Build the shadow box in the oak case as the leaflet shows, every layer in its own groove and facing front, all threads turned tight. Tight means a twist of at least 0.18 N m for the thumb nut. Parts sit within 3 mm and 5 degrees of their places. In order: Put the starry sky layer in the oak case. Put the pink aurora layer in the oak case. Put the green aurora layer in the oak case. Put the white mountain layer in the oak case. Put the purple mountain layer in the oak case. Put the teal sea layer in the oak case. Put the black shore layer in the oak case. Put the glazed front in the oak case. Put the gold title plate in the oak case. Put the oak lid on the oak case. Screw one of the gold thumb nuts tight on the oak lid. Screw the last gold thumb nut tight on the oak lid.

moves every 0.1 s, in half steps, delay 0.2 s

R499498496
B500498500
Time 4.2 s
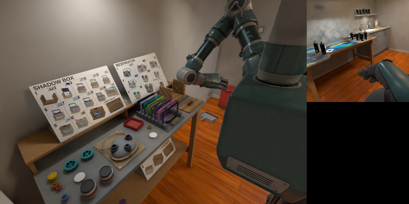C530 R579580434538566565593474473096t515488623i521606624m504606625r487607622l472604602e588499424

B501493500
R501500498 B502486500
B503479500
B503472500
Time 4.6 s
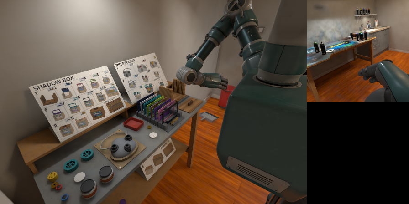C530 R580580435538566565593474473096t515488623i521606624m504606625r487607622l472604602e589499425

B504466500
B505460500
B506456500
B506452500
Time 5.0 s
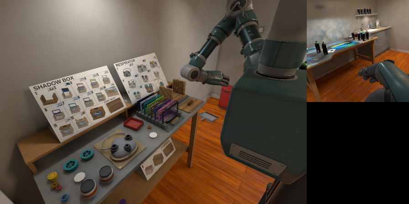C530 R586580445538567565593474473096t515488623i521606624m504606625r487607622l472604602e595499434

B506449500
B507447500
B507446500
B507446500
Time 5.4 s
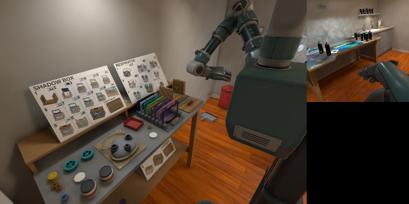C530 R597580462538566565593474473096t515488623i521606624m504606625r487607622l472604602e604499451

B506447500
B506449500
B506452500
B506455500
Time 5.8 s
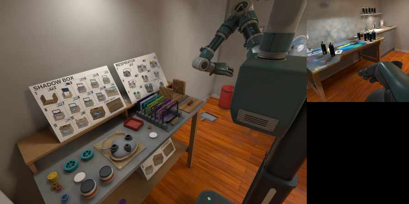C530 R608580481538567564593474473096t515488623i521606624m504606625r487607622l472604602e616499469

B505460500
B504466500
B503472500
B503478500
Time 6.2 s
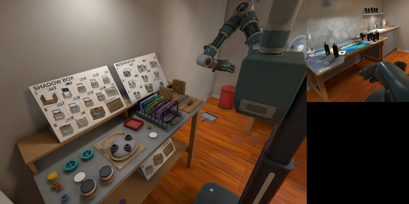C530 R618580497538567564593474473096t515488623i521606624m504606625r487607622l472604602e626499485

B502485500
B501492500
hold
hold
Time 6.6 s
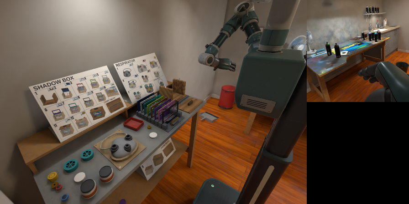C530 R622580503538567564593474473096t515488623i521606624m504606625r487607622l472604602e631498494

hold
hold
hold
hold
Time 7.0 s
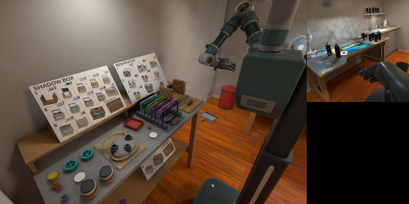C530 R622580503538566565593474473096t515488623i521606624m504606625r487607622l472604602e631499494

hold
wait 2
Rr500498500
Ri501500500m501500500r500475500l501490505
Ri502500500m502500500r501445484l504460505
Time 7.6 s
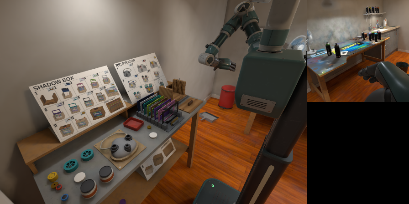C530 R622580503538566565593474473096t515488623i521606624m504606625r487607622l472604602e631499494

Ri502500500r502442458l507438483
Rr502465448l506450456
Rr501489468l503479457
Rl500499478
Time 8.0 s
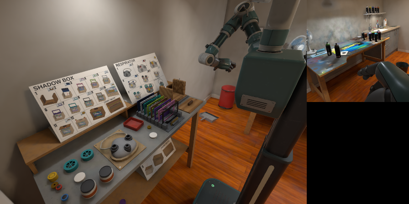C530 R622580504538566565593474473096t515488623i523605624m506606625r489550603l476560605e631499494

Rr501500498l500501495
R500500500500500502500t500503501i500494501m500497500r500501495l500500496
R497504511502496508500t500509501i500488501m500491500
R493510522502492516500t500512501i500486501m500488500
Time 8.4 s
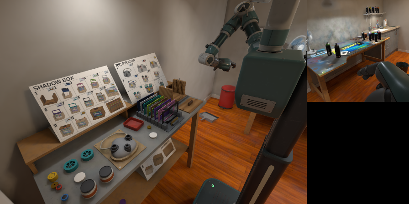C530 R622580503538566565593474473096t515488623i523606624m506606625r490540570l478539563e631499494

R490516535505486528500t500512500i501488500m500488500
R487518546507480537500t500511500i501489500m500488500
R481518556508476543500t500512500i500489500m500488500e583512494
R474516562511472545500t500514500i500489500m501488500e580512491
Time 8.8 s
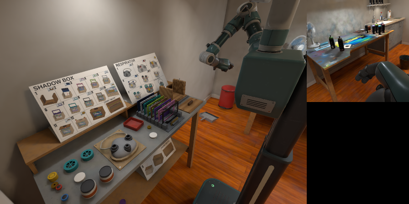C530 R621582508527569567596485477076t515500624i523590626m506594625r490540566l478539560e637500495

R464510564517470543500t500512500i500488500m501488500e579520493
R457504562519470545500t500510500i500487500m500488500e577532494
R452498559521470544500t500509500i500487500m500488500e575538494
R451492553523470544500t500509500i500494500m500488500
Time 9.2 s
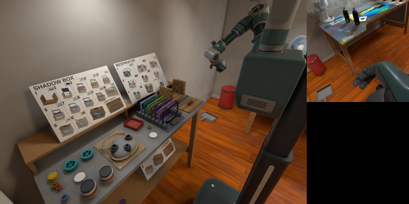C530 R614586521493567574599516495045t515516624i524575626m507578625r490540566l478539560e653502493

R449488545525470543500t500510500i500494500m500495500
R449486537527470543500t500509500m500494500
R449484529527468545500t500504500
R447484521525468545500i500498499m500498499
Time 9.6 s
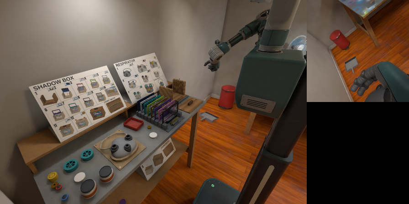C530 R603585533459548578588544519021t515527625i524563626m507564626r490540566l478539560e666510492

R443484512523466544500t500505499i499497499m500497499r500500499l501501499
R437484503522464542500t500502500i500501500m500499500r501500500l501500500
R434486491522460540500i500501500r500500501
R432488481519458537500r500500501
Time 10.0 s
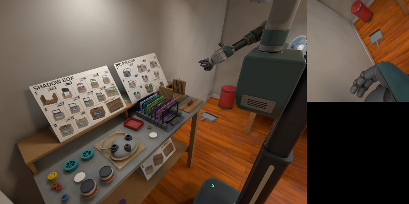C530 R590581538432518571564562545012t515533624i524559625m506561625r490540566l479539559e676520492

R431492469516456533500
R430494459515454529500
R433498452516450523500
R436502448519450518500
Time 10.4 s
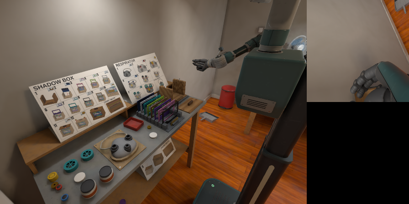C530 R576577535414489549530568567011t515534625i524560625m507560625r490540566l479539560e680532493

R437506445521450511500
R437504445524450507500
R438502449529450501500
R440502455534454498500
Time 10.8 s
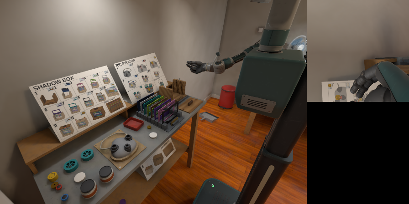C530 R562576524405472516496560580011t515533625i524560625m507560625r490540566l479539560e681544494

R443500467541458492500
R440494473545462489500
R438486480546464487500
R434482481546466485500
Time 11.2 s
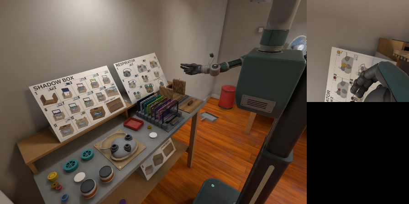C530 R550577514406474478469541586012t515533625i524560625m507560625r490540566l479539560e680559494

R433480479545466481500
R431478471542466479500
R431478461542466478500
R431482455539466476500e427504530
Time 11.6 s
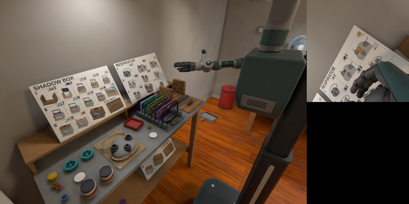C530 R538575509414494450450517585012t515533625i524560625m507560625r490540566l479539560e672569497

R436488450539466474500
R441496444538468470500
R449500442540472468500
R454508445541476463500
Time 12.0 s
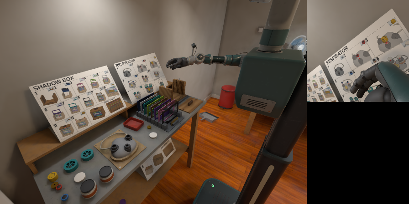C530 R525573500430524433431504573012t515533625i524560625m507560625r490540566l479539560e657570503

R458516446541480463500
R459524448543486463500
R460532452545492464500
R460534454547498466500
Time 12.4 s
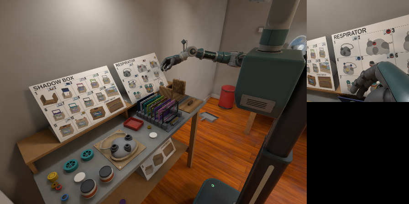C530 R516576490452558434420503560012t515533625i524560625m507560625r490540566l479539560e640567507

R461536456550502469500
R461532458554508475500
R459524458555512483500e411470489
R457516459555516491500e407470481
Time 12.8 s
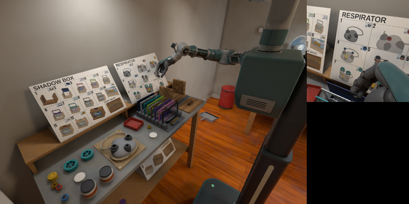C530 R508584482471585456419503559012t515533625i524560625m507560625r490540566l479539560e621563508

R457508457556518503500
R454508462550516511500
R449522484530510495500
R447538509507504476500
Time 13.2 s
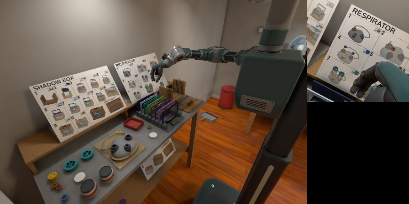C530 R500589476475597495425484564012t515533625i524560625m507560625r490540566l479539560e603558504

R454542521494502466500
R468534520491500469500
R480520511493500479500
R489510505495500489500
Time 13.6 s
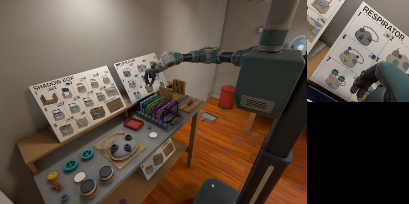C530 R490595477486599507426485566012t515533625i524560625m507560625r490540566l479539560e589557498

R496504499
hold
R501500498
hold
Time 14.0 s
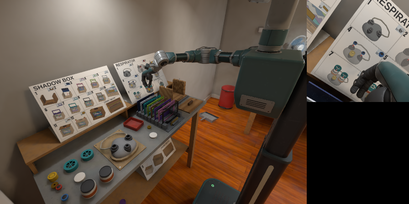C530 R487598479497600503425495566012t515533625i524560625m507560625r490540566l479539560e584556495

hold
hold
hold
R501498494
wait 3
R498510499
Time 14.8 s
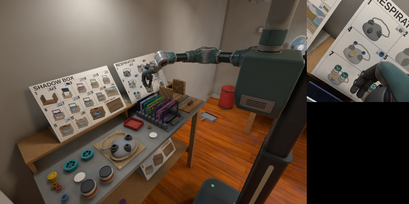C530 R487598479496600503425495566012t515533625i524560625m507560625r490540566l479539560e584556495

R494522501
R492534502500498500500
R488540503
R486550503502498500500
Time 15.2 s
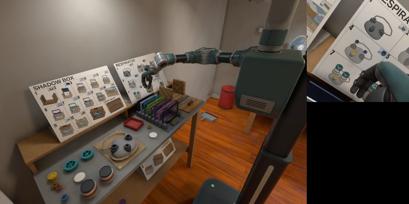C530 R487601479496600503425495566012t515533625i524560625m507560625r490540566l479539560e584557495

R486554503
R488554503
R492548502
R496540501
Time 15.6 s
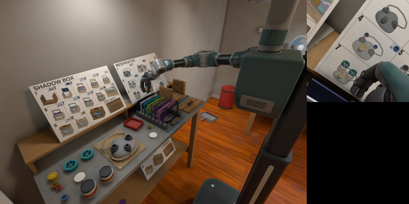C530 R484612480497600504424495565012t515533625i524560625m507560625r490540566l479539560e583561494

R500532498
R501522498
R501514496
hold
